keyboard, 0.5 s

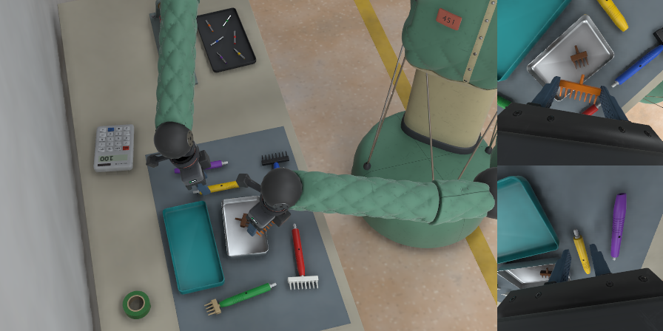R -146 1512 973, 26 97 5, -20 0 98, 36. L 2 1491 852, -18 97 18, 71 0 70, 71. Camera 1555, -2 83 56, 100 2 0

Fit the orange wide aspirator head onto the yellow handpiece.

R> f24 w1 L> x10
